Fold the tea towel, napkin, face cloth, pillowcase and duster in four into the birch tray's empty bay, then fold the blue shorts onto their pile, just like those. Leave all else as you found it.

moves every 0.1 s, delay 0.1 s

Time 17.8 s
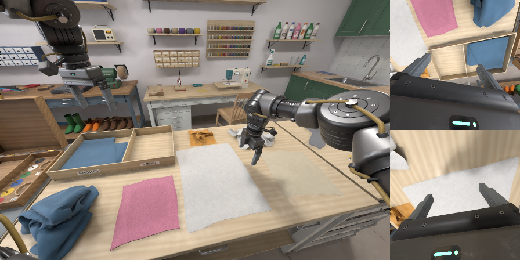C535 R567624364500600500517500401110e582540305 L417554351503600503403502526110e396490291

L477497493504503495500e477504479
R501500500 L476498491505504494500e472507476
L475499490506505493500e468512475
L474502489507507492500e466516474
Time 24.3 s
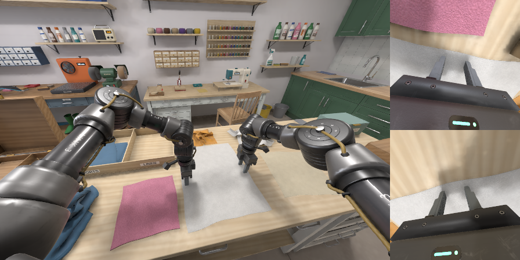C535 R567651364500600500517500401045e581558308 L490651347499600500484500599045e439548340

R500502500 L500502500
R500504500 L500504500
L500504499
R500501500
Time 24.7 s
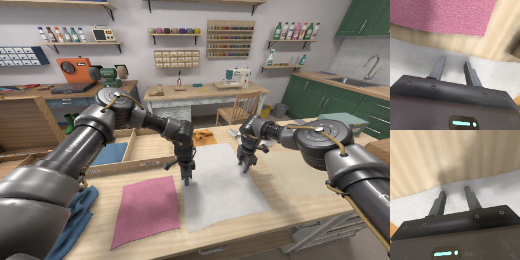C535 R567651364500600500517500401045e581559308 L490652347499600500483500599045e439549340

hold
L500501500
hold
R500502500 L500502500
R500504500 L500504500
R500504500 L500505500
L500505500500500500500
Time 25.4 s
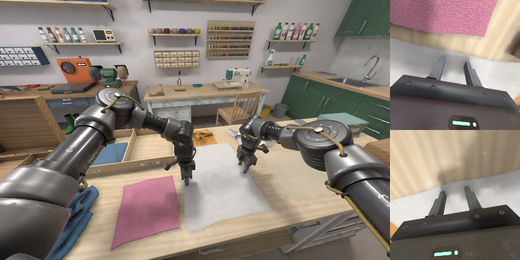C535 R567652365500600500517500401045e581559308 L490652347500600500483500599045e439549340

hold
hold
R500505500500500500492 L500505500500500500492
hold
R500504500
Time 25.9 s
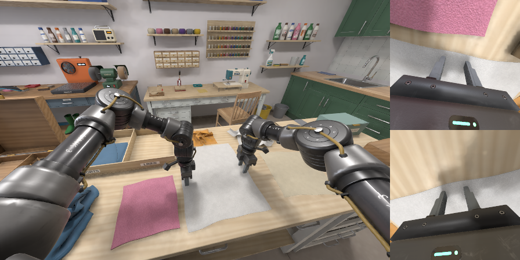C535 R567652365500600500517500401037e581559308 L490652347500600500483500599045e439549340

hold
R500504501499500500494 L499504501500500500493
hold
R500504501500500500500
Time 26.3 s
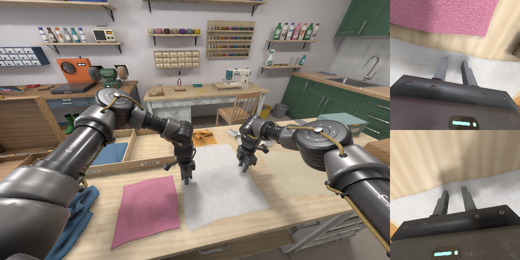C535 R567652365500600500516500401031e581559308 L490652347500600500484500599031e439549340

R500504501500500500493 L499504501500500501493
hold
hold
hold
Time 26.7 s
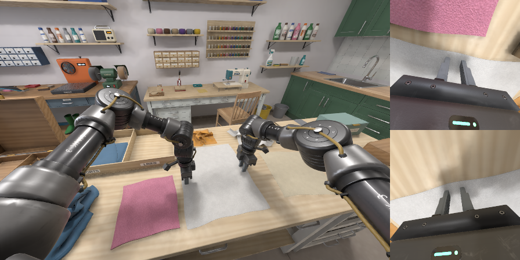C535 R567652365500600500516500401025e581559308 L490652347500600500484500599025e439549340

R500504500500500500493 L499504502500500500492
hold
hold
hold
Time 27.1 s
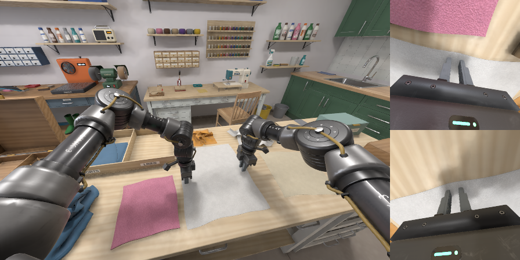C535 R567652365500600501516501401019e581559308 L490652347500600500484500599018e439549340

R500504501500500500493 L500504501500500501493
hold
hold
hold
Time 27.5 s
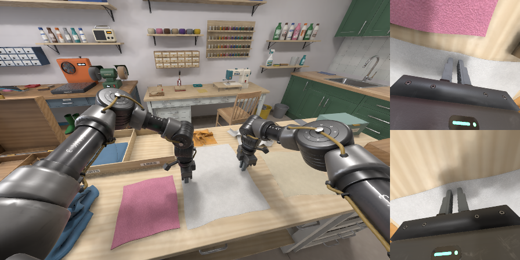C535 R567652365500600501516501401012e581559308 L490652347499600500484500599012e440549340

R500503501499500500495 L500504501500500500496
hold
R500503501500500500503
hold
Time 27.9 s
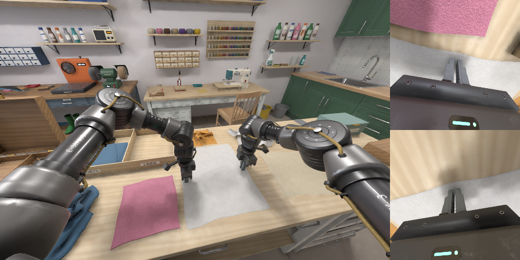C535 R567652365500600500516500401005e581559308 L490652347500600500484500599007e440549340

R500503501500500501495 L499503501500500500495
hold
hold
R500503500
